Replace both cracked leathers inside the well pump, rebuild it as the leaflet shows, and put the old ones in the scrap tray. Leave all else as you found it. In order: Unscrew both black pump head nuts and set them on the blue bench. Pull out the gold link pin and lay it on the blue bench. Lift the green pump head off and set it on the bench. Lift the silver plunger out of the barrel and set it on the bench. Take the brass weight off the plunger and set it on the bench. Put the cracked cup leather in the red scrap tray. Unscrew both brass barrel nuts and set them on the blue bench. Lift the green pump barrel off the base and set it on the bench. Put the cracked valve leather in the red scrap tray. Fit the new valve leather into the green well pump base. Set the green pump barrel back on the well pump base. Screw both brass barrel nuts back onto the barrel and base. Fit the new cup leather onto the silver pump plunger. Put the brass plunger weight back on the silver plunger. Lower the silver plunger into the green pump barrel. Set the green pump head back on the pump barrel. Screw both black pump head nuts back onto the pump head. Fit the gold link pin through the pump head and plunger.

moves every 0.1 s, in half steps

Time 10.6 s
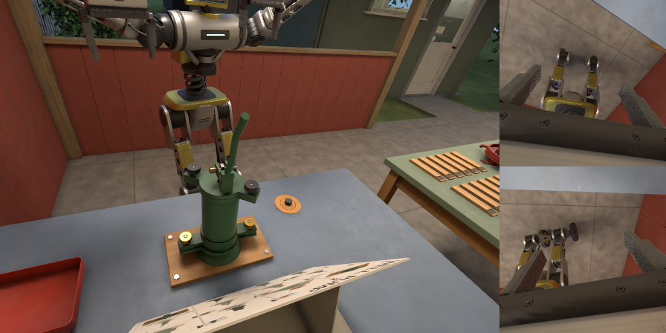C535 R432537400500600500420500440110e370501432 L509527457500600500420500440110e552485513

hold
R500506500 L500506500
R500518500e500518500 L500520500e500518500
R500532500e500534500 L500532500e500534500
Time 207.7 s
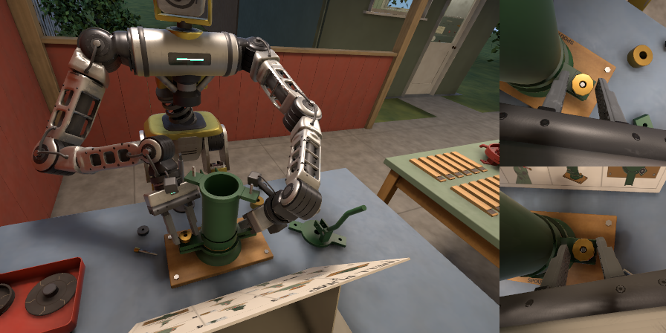C535 R476620343537582456423500436038e387596379 L512620360461582543574500567038e543564407

R503500501500412500500 L498504496499414498500
R502498504500396500500 L500502496500396500500e592528592
R503498505502396499500e467430454 L500498496501396502500
R500498504501400497500e487418444 L500498496499400503500
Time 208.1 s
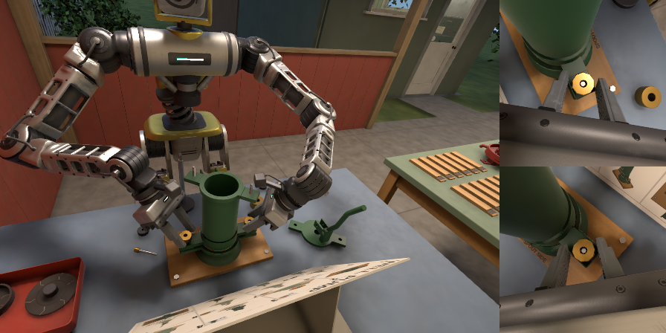C535 R476621344556582490482500402038e378584372 L512620359444582509515500599038e560569424

R498498501501404497500e513430446 L500500496498404501500
R498498501500406500500 L501500497500406500500
R500498504500408500500 L501500497501408502500
R498498505499410498500 L499500498501410502500e510524551
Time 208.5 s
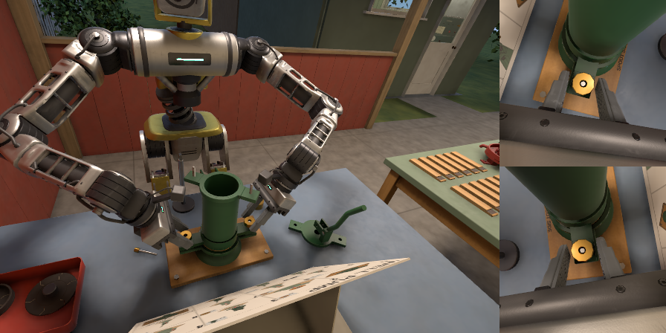C535 R476620344550582528549500413038e385575362 L512620358452582470448501585038e570571440

R497500504499408498500 L499500498501410502500e484562544
R496500502500404500500 L501500497501406502500e457594535
R498500501500402500500 L505502497500402500500e436600519
R496500502498402501500 L509500495500400500500
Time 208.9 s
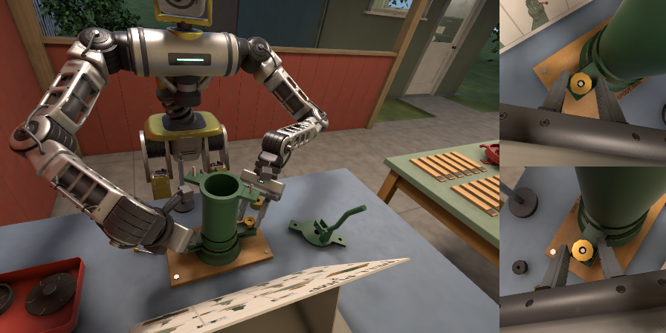C535 R475620345521581554594500465038e406571357 L512620358481582446406500534038e562587447

R496500500498410501462 L507498496500406500462
R497500499500444500500 L504500498499440498500
L500502500499478498500
hold
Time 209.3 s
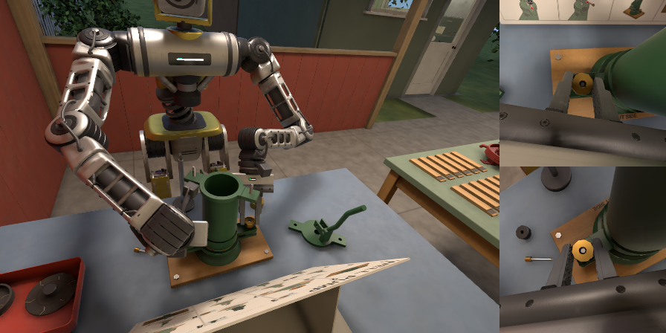C535 R475620345496581558600500507028e421566358 L513620358506582443401500489028e553595444

R500500500497504499500 L500502500500506500500
R502502499497530499500 L498502501500530500500
R502502499500558500500 L497502499502558499500
R504502500502582499500e402524501 L496502500502582499500
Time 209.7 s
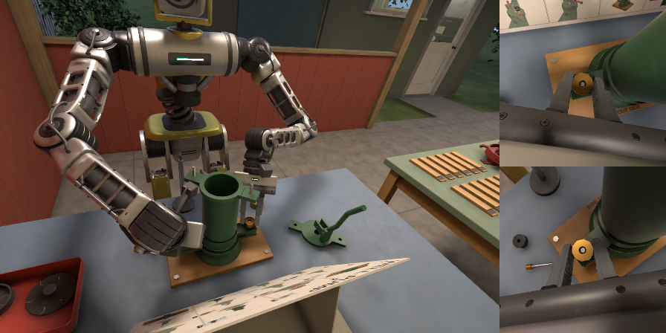C535 R475620345508582556599500486027e413569357 L513620358494582443401500511027e558591446

R504502500502596499500 L494502501502598499500
R504502498502598499500 L495502503502598499500e552424483
R504502498502594499500 L496502502500594500500e543416465
R504502498502592499500 L497502504500590500500
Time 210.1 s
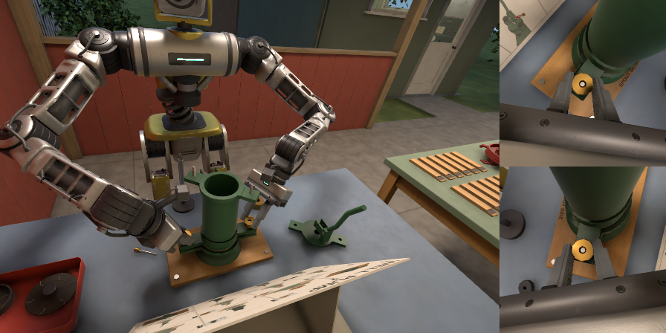C535 R476620344543582538566500425027e390574360 L512620358458582461432500573027e568576444

R503502496500594500500 L499504503499592498500
R501502497500594500500e438514532 L499504503499594498500
R501502497502594499500e462544544 L499504503499596498500
R502502499502596499500e492578558 L500504504499598498500
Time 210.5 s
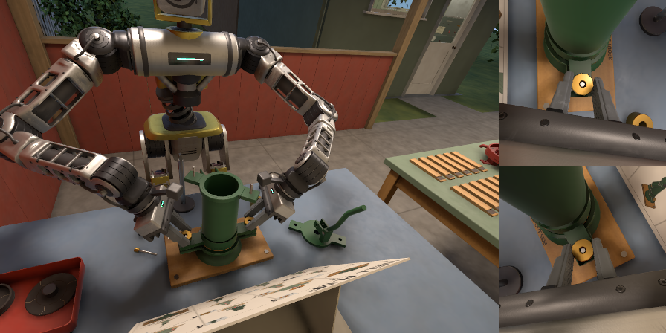C535 R476620344557582501502499400027e377578368 L512620359442582497494500600027e563573430

R501502497502600499500e518590562 L502504504499600498500
R500502496502602499500 L502504504499602498500
R498502496502592499500 L504502503499592498500
R499502498502568499500 L503502501499570498500
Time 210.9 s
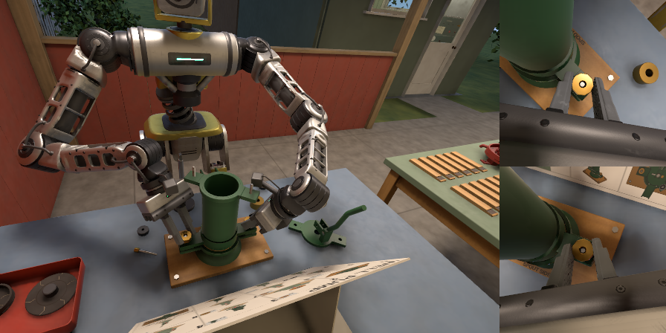C535 R476620343544582463436500423027e384594378 L512620360454581536561500579027e547567411

R499502498502542499511 L503502501499542498511
R500502500500520500500 L502502499499520498500
hold
hold
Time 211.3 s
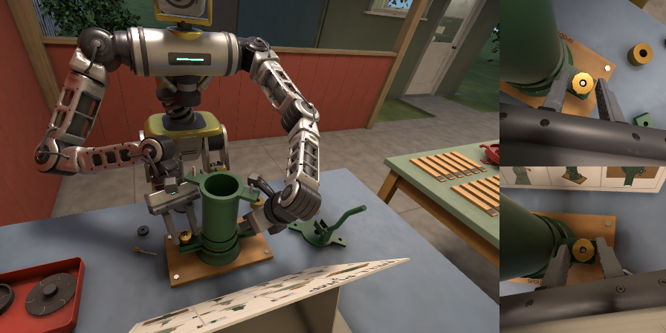C535 R476620343536582455422500437038e388597379 L512620360463582544576500565038e541565407

R500500500502478499500 L498500501500478500500
R501502502502434499500 L497502499500434500500e568522553
R501500502500402500500 L498502496500402500500
R502498504500392500500 L498500496500392500500
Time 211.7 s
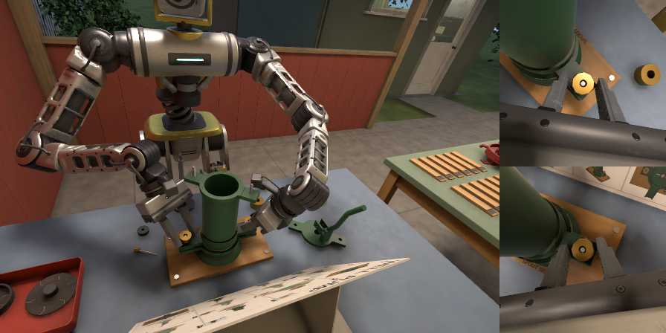C535 R476621343550582473453500412038e380591376 L512620359449582525544500590038e553569416

R503498505500392500500e478426448 L498498496498394501500
R502498504501398497500e501418441 L500498496499398503500
R497498499501402497500 L503500496501400502500
R496500502500404500500 L501500497501402502500
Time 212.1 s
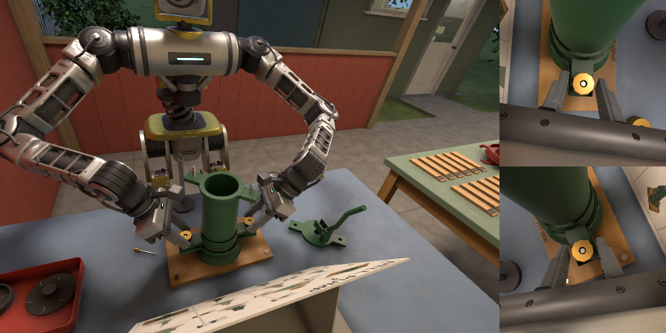C535 R476620343555582515526500404038e380577365 L512620358446582482469500595038e566573436

R499500507500404500500 L499500498499406503500e518518558
R500498504499406498500 L499500498499408503500e491550547
R497500504499402498500 L501500497501404502500e456586538
R496500502500398500500 L504500495500398500500e440590519
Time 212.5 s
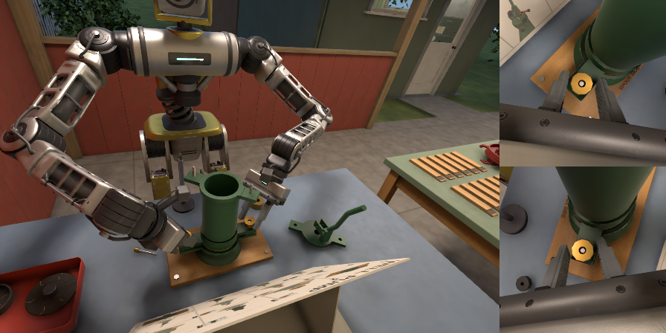C535 R476620345533582548583500444038e398574359 L512620358469582452416500554038e564584447

R496500502498400501500 L507500496500398500500
R496500500498406501462 L505500497500404500462
R496500500498436501500 L504500498500434500500
R499500498500472500500 L500500500500472500500
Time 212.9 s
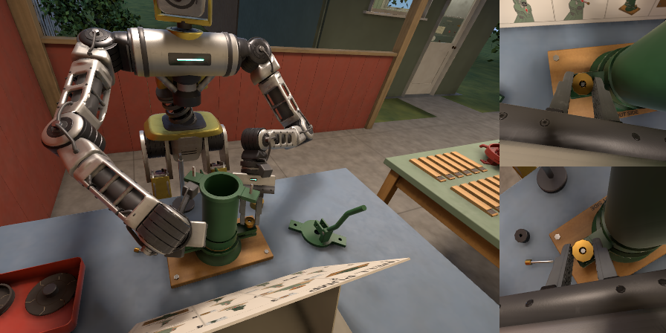C535 R475620345497582558600500504028e420567358 L513620358504582442400500492027e553595445

hold
R500500500498502501500
R502502499498526501500 L498502501500524500500
R502502499499554498500e434516493 L498502501500554500500
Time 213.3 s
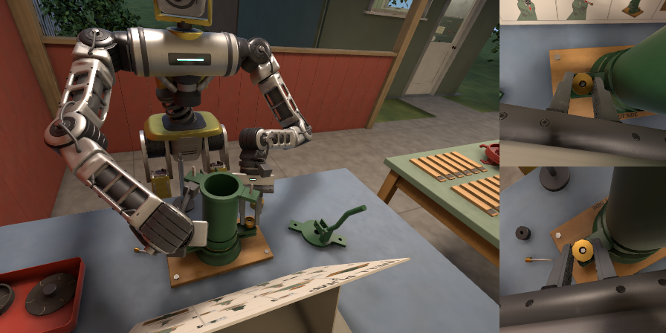C535 R475620345499582557600500500027e419568358 L513620358502582442400500496027e553595445

R504502500499578498500 L496502500502578499500
R504502498500592500500 L496502502502592499500
R504502498502596499500 L495502503500596500500e549436491
R504502498502596499500 L495502503499596498500e544422468
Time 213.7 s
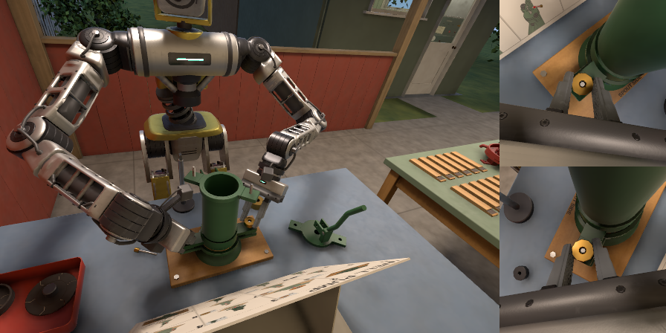C535 R476620345533582546581500441027e397573359 L512620358467582453417500557027e564584447

R503502496500596500500 L497502504499594498500e526430453
R503502496500596500500 L499502503501594497500
R501502497502596499500 L499502503499594498500
R501502497502594499500e456536541 L499502503499596498500
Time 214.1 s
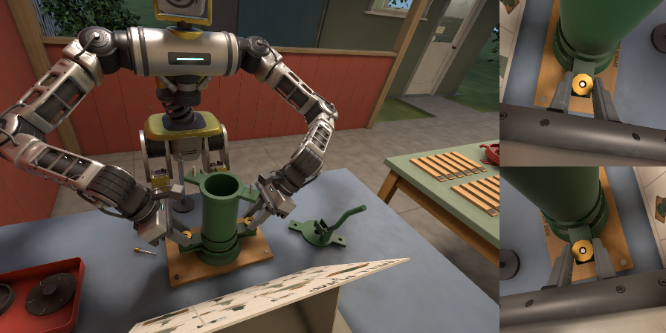C535 R476620344556582513523500403027e379576365 L512620359444582485473500596027e565574435

R501502497502594499500e486572556 L500502504499596498500
R501502497500598500500e516592566 L502502504499598498500
R498502496500602500500 L502504504499602498500
R498502496502596499500 L504502503497596499500
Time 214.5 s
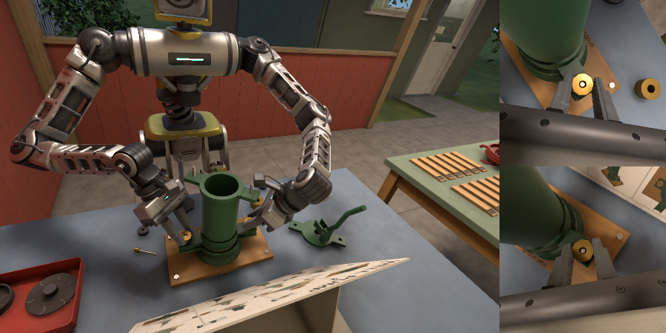C535 R476620343550582472453499412027e381592377 L512620360448582526545500589027e552569416

R499502498501574497500 L503502501497574499500
R497502499501548497500 L503502501499548498500
R500502500502524499500 L502502499497524499500
hold
